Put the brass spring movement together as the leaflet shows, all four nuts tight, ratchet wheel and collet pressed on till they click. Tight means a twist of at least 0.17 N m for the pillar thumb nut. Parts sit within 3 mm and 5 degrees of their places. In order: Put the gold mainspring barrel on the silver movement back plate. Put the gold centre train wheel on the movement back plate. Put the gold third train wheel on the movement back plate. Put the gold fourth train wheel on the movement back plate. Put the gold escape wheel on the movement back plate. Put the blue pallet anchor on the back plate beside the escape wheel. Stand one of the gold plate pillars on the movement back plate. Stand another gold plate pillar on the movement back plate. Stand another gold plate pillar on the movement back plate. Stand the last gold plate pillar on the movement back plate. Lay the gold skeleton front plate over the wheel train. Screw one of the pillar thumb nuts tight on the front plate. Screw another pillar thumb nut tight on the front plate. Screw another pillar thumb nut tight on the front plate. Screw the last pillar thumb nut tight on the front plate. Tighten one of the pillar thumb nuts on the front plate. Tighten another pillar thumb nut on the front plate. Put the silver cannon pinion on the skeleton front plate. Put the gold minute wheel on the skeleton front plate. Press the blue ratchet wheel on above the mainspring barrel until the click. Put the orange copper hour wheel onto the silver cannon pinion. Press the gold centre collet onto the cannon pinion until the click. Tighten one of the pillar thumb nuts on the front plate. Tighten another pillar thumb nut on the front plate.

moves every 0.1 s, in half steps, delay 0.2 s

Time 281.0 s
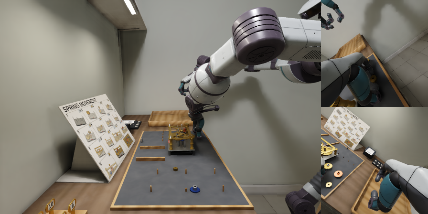C509 R545534577500600500400500494018t524531633i526585635m509554593e675484628 L548585508500600500489500401021t524470633i525413634m509445592e562476386

L498502500t500495500i501504501
hold
Li500504501
Li500505500
Lt500499500i500505500
Lt500498500i501505500
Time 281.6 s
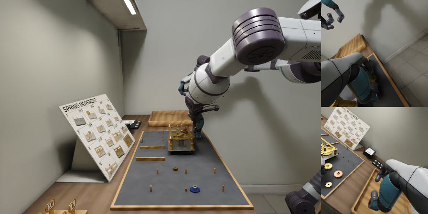C509 R545534577500600500400500494018t524531633i526585635m509554593e675484628 L547584508500600500489500401014t525466633i526417635m509445592e562476386

Lt500498500i501504501
Lt500497500i501504501
Lt500501499i500501500
Lt500499498i500503498m500500498
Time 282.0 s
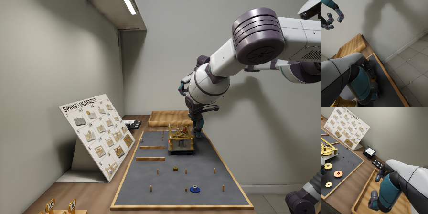C509 R545534577500600500400500494018t524531633i526585635m509554593e675484628 L547584508500600500489500401010t525464634i526421635m509445592e562476386

Lt500496497i500505497m500501496
Lt501494498
Lt501494498i501506498m500500496
Lm500500496
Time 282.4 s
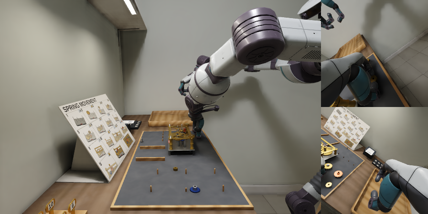C509 R545534577500600500400500494018t524531633i526585635m509554593e675484628 L547585508500600500489500401009t524464632i526422634m509445591e562476386

Lm500500496
Lt500494499m500500496
Lm500500496
hold
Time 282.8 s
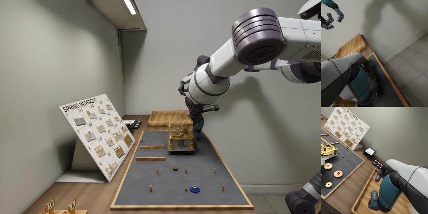C509 R545534577500600500400500494018t524531633i526585635m509554593e675484628 L547585508500600500489500401008t525463632i526423634m509446585e562476386

Lm500500496
hold
hold
Lm500498499
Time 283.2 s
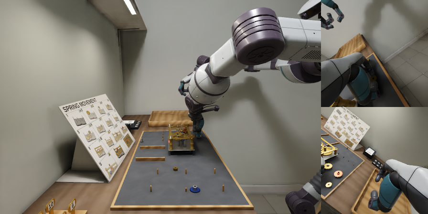C509 R545534577500600500400500494018t524531633i526585635m509554593e675484628 L547585508500600500489500401008t524463633i526423634m509446580e562476386

hold
L500498500
L500488500
L500470500e503478494
L500442500e506462487
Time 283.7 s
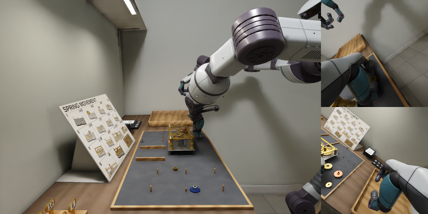C509 R544534577500600500400500494018t524531633i526585635m509554593e675484628 L548584508500600500489500401009t524463633i526423634m509444579e562475386

L498418500500498500500e510448482
L495404495500496498500e511440480
Re500502500 L490402487500492498500e516436473
L479418469499480496500e522432467
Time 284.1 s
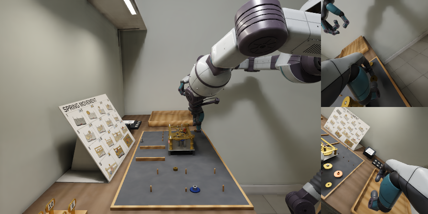C509 R544534577500600500400500494018t524531633i526585635m509554593e675484628 L547571508499600500490500400009t524463633i526423634m509444579e564465383

L465434454499470496500e525430464
L462470445497466494500e524442468
L460488443497464496500e524442481
L458498443497464496500e523444489
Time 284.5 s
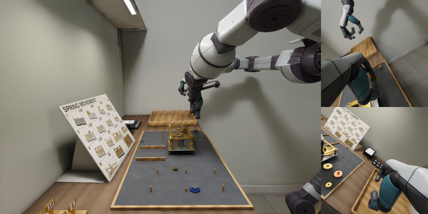C509 R545534577500600500400500494018t524531633i526585635m509554593e675484628 L542554500502600500507500400009t524463633i526423634m509444579e569451375

L458500443497464496500e522452485
L460500443497464496500e518468483
L459500441495464497500e515480478
L460500443495464497500e513488476
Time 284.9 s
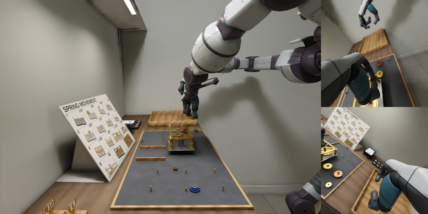C509 R545534577500600500400500494018t524531633i526585635m509554593e675484628 L533554488505600499534497406009t524463633i526423634m509444579e574442371

L460500443496464499500e512494472
L460502443494464499500e509506466
L460500443494464497500e507516463
L460500443495464497500e506526457
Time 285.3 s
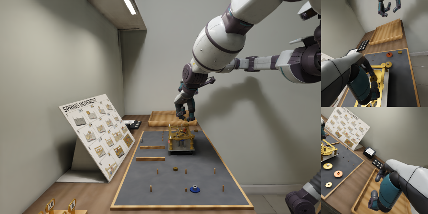C509 R544534577500600500400500494018t524531633i526585635m509554593e675484628 L525554475508600498558494418009t524463633i526423634m509444579e576441364

L458500443496464499500e504538455
L458500443494464499500e503546453
L460500443494464497500e503540463
L460502443492464497500e505522475
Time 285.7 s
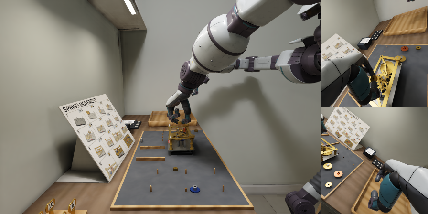C509 R545534577500600500400500494018t524531633i526585635m509554593e675484628 L515554463511599498577490437009t524463633i526423634m509444579e577449354

L460502445492464499500e503504492
L462508449492466499500e502494500
L468516456494470499500e497514496
L480526473496482499500e494538489
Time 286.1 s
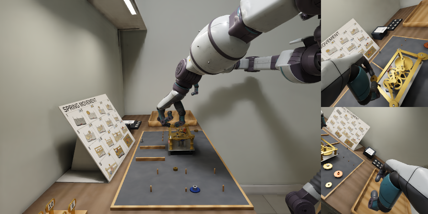C509 R544534577500600500400500494018t524531633i526585635m509554593e675484628 L507554451514599497591486461009t524463633i526423634m509444579e578452351

L492532489e493536493
L497518496
L500506500498500502500
L502500502
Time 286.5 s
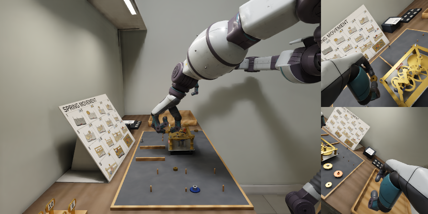C509 R544534577500600500400500494018t524531633i526585635m509554593e675484628 L503560446516599496595484472009t524463633i526423634m509444579e577458349

hold
hold
hold
hold
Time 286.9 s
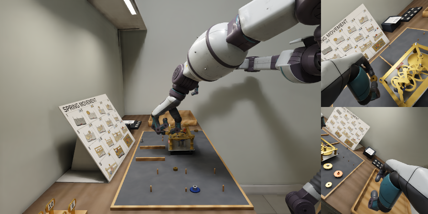C509 R545534577500600500400500494018t524531633i526585635m509554593e675484628 L503560446515599496595485472009t524463633i526423634m509444579e577458350

hold
hold
L505504505503500506500
L512506510506500513500
L516508510506500517500
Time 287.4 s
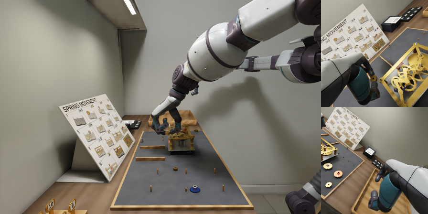C509 R545534577500600500400500494018t524531633i526585635m509554593e675484628 L503560446513599496595486472009t524463633i526423634m509444579e577458349

L514506512506500517500
L512506510506500511500e503508492
L507506507505500507500e503502494
L503504504e501504496
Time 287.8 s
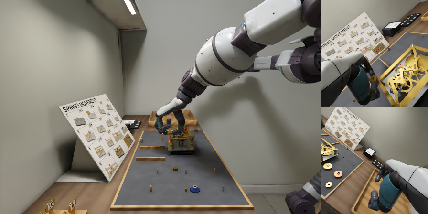C509 R545534577500600500400500494018t524531633i526585635m509554593e675484628 L506561449502600501596498472009t524463633i526423634m509444579e578460346

L500504500
L500506498500510500500
L500508500500520500500
L498510500500526500500
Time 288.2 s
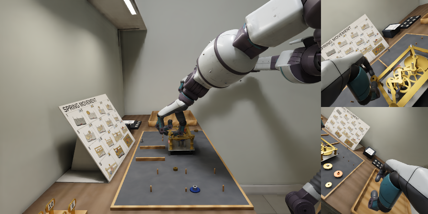C509 R544534577500600500400500494018t524531633i526585635m509554593e675484628 L506563449500600502595500469009t524463633i526423634m509444579e578461345

L500510500500526500500
L500506500500524500500
L500504498502518500500e503508492
L500502498502510500500
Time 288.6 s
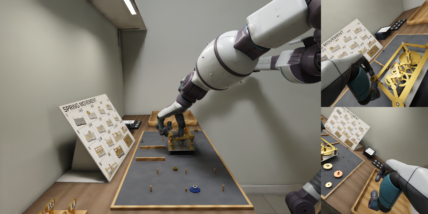C509 R544534577500600500400500494018t524531633i526585635m509554593e675484628 L506564449500600501589500454009t524462633i526422635m509444579e579461344

hold
hold
hold
L502500498500502500500t501496498i501505498
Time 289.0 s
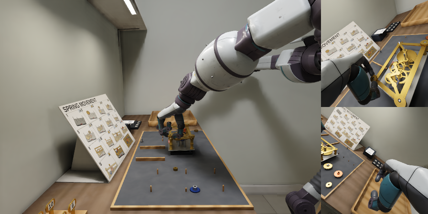C509 R545535577500600500400500494018t524531633i526585635m509554593e675483628 L505564449500600502585501448008t525462633i526422635m509444579e579462343

L502500498500504500500t500499500i500502500
Lt500501500i500500499
Li500499500
L500500500498498500500t500501500
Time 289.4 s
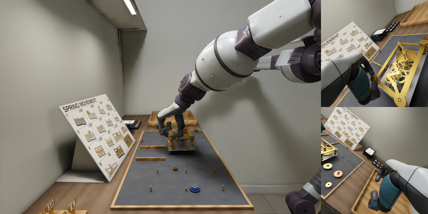C509 R544534577500600500400500494018t524531633i526585635m509554593e675483628 L506564449501600502585501447009t525462633i526421635m509444579e579462343

L500500500496496501500t500501500
L508500497t500504501i500498500
L516500496t500504500i500497500
L520500501i500497500
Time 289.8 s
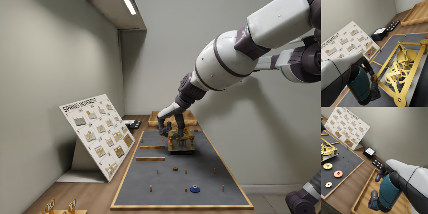C509 R544534577500600500400500494018t524531633i526585635m509554593e675483628 L506564449500600500586500448012t525464633i526419635m509444579e579461343

L523500509i500500499
L528500512i500503498
L524500513i500505498
L483500525i501507498
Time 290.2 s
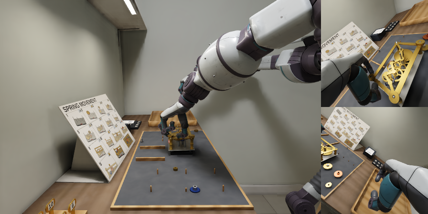C509 R544535577500600500400500494018t524531633i526585635m509554593e675483628 L510564450500600500586500448019t525467633i525412636m509444579e580462342

L444500536e471500553
L452502515i500502500m500501503e484496531
L483502482t499500500i499499501m500501507e505500491
L491496463t498498500e513500476
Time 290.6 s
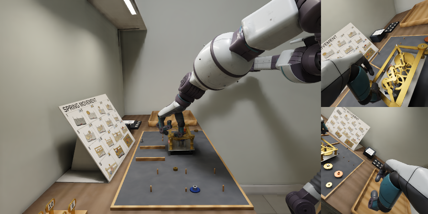C509 R545535577500600500400500494018t524531633i526585635m509554593e675484628 L504565455501600500585499448017t526469633i526419634m509444579e576462349

L482500458t495497499i500498501m500501506e510500482
L465498467t494496498
L467502478
L511502474
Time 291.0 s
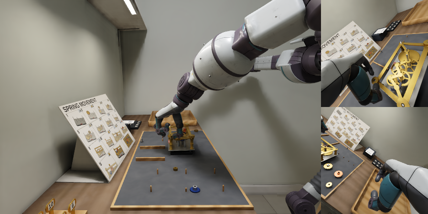C509 R545534577500600500400500494018t524531633i526585635m509554593e675484628 L501564448500600500586500448016t524468634i526417635m509446587e578462345

L557500464t501500500m500500502e533498447
L550496483m500500504e520496469
L518496516t501501501e495496509
L505502538m499500503
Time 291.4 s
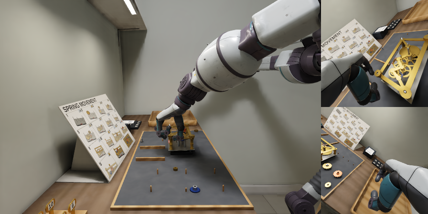C509 R545534577500600500400500494018t524531633i526585635m509554593e675484628 L507564443500600500586500448015t523466633i526417635m509446589e582462338

L514506542
L531502534m500500501
L533498522i501505499
L492496527i501506498e484500529
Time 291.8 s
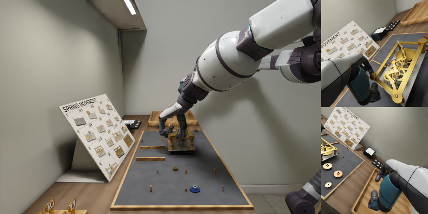C509 R544535578500600500400500494018t524531633i526585635m509554593e675484628 L509565450500600500586500448018t524467633i525412637m508446592e580462342

L453500541i502511496e469500555
L456502520e484496531
L482500486i499500500
L490502461i500498501
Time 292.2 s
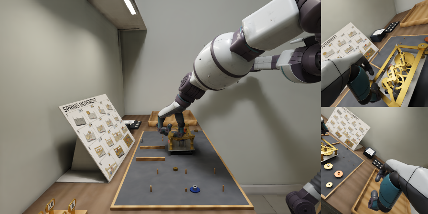C509 R545534577500600500400500494018t524531633i526585635m509554593e675484628 L504564456501600500586499448017t525470634i526419634m509446592e576462349

L480500456t497497499
L465502465t496496498
L465502479t496495497i500499500
L511504474t498497498e516496473
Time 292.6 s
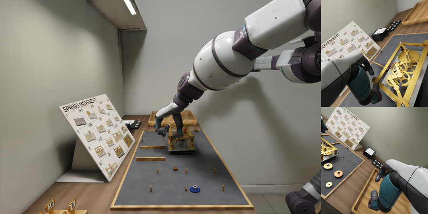C509 R545534577500600500400500494018t524531633i526585635m509554593e675484628 L501564448500600500586500448017t525468634i526417635m509446592e578462345

L557500464t500499500e532494451
L550496483t501501501e522494467
L520498515e495496509
L505500536
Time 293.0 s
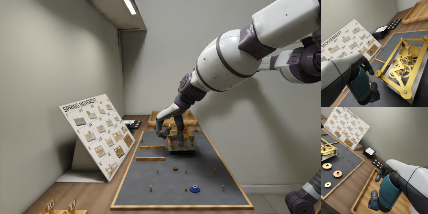C509 R545534577500600500400500494018t524531633i526585635m509554593e675484628 L507564443500600500586500448014t523466633i526416635m509446593e582462339

L514506540
L529504534i500504499
L534500524
L492498527i500505499
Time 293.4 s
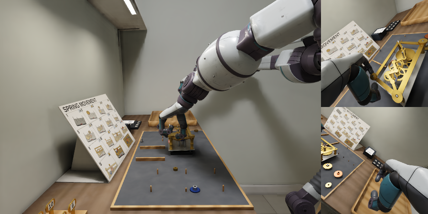C509 R544535578500600500400500494018t524531633i526585635m509554593e675484628 L509565450501600500586500448017t524467633i525413636m509446593e580462342

L446500536i500504499e471500553
L450502515i500501500e484496531
L482504484i500499500e505500491
L489496463e513500476
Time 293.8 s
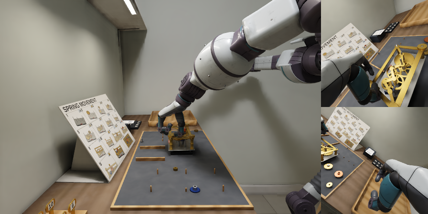C509 R545535577500600500400500494018t524531633i526585635m509554593e675484628 L505565455501600500585499448016t526469634i526418635m509446593e576462349

L482500456t495497499e510500482
L465498465t494497498
L466504474t494496497
L510504472
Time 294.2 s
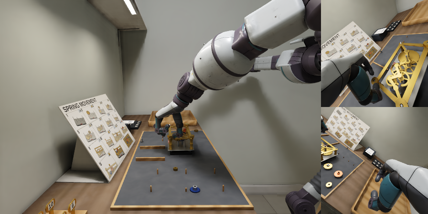C509 R545534577500600500400500494018t524531633i526585635m509554593e675484628 L501564448500600500586500448016t524468634i526417635m509446593e578462345

L556500464t501500500e533496447
L550494485t502501501e520496469
L520494515e497496506
L507504535e485498524
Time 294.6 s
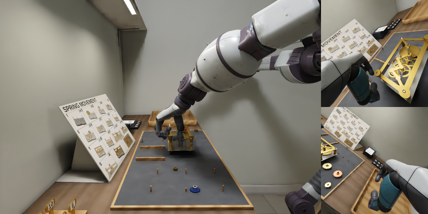C509 R545534577500600500400500494018t524531633i526585635m509554593e675484628 L507564443500600500586501448015t523467633i526416635m509446593e582462339

L516506544
L532504538
L536500523i501506499
L494498527i501508498
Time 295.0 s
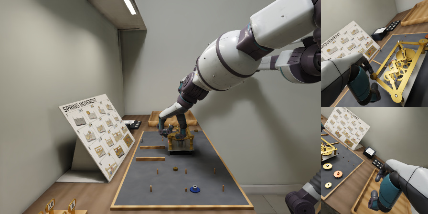C509 R544535578500600500400500494018t524531633i526585635m509554593e675484628 L509565450500600500586500449018t524467633i525411636m509446593e580462342

L455502541i502512496e469500555
L456502520
L482502486i500499500
L491500463
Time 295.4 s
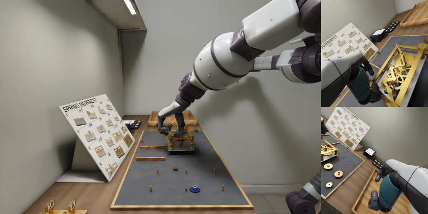C509 R545534577500600500400500494018t524531633i526585635m509554593e675484628 L504564455501600500586499448016t525469634i526419634m509446593e576462349

L482500456
L467502466t496497499i500499501
L467504478t496496498e500500500
L511504474t499498499e516496473
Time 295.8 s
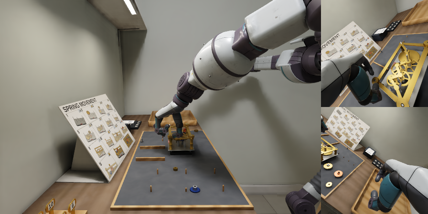C509 R545534577500600500400500494018t524531633i526585635m509554593e675484628 L501564448500600500586500448016t524468634i526417635m509446593e578462345

L557500464t501500500e533492449
L550498483
L518496514
L500500530
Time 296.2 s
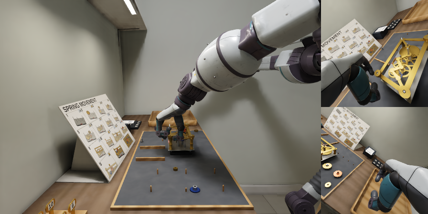C509 R545534577500600500400500494018t524531633i526585635m509554593e675484628 L507564443500600500586501448015t524467633i526416635m509446593e582462339

L499504533
L497502525
L494498517i501503498
L495496507i500502499
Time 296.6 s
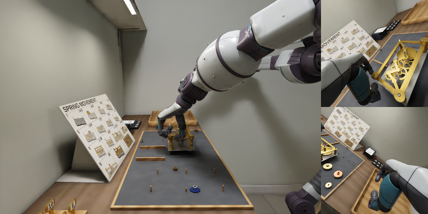C509 R544535577500600500400500494018t524531633i526585635m509554593e675484628 L506565448501600500586500448016t524467633i525415636m509446593e580462342

L496500501
Li500500501
hold
Li500499500
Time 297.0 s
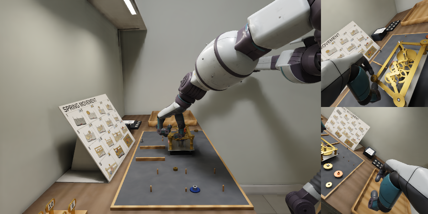C509 R545534577500600500400500494018t524531633i526585635m509554593e675484628 L505564449500600500586500448015t524467633i526417635m509446593e579462343

hold
hold
hold
L506500499
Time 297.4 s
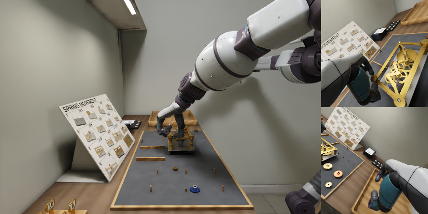C509 R545534577500600500400500494018t524531633i526585635m509554593e675484628 L505564449500600500586500448015t524467633i526416635m509446593e579462344

L514498498
L519496503
L522498511i500501500e500494502
L526500513e500494502
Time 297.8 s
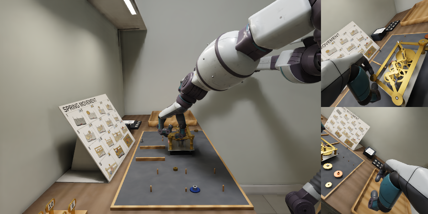C509 R544534577500600500400500494018t524531633i526585635m509554593e675484628 L508564449500600500586500448017t524467633i525414636m509446593e580462342

L522500513i501504499e499496504
L483500525i501505499e484500529
L444500536i500503499e471506551
L452502517i499500500e482504531
